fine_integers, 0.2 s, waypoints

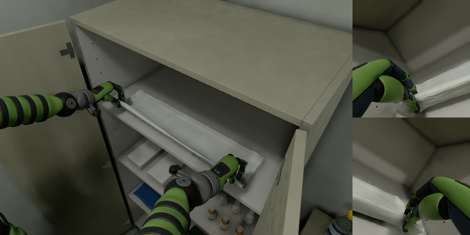R 632 -257 1281, 50 -10 -86, 85 -16 51, 4, tips 15 31 146, 23 50 145, 7 49 144. L 633 269 1284, 50 10 -86, -85 -16 -51, 3, tips 15 -33 147, 24 -51 144, 6 -51 143. Camera 209 -428 1924, 54 50 -68, 66 -75 -3
63189,-25733,128062,20738,17176,4632,380,1452,3070,14645,2305,4980,14477,655,4918,14423,63268,26932,128395,-20680,17194,-4670,319,1500,-3295,14676,2369,-5141,14420,624,-5087,14310

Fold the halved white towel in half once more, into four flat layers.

65027,-25696,129545,21461,18010,3704,46,1595,4705,14529,2056,3824,13983,613,4357,14161,65085,27083,129741,-21437,17974,-3744,0,1586,-4539,14574,2144,-4149,14017,583,-4750,14177
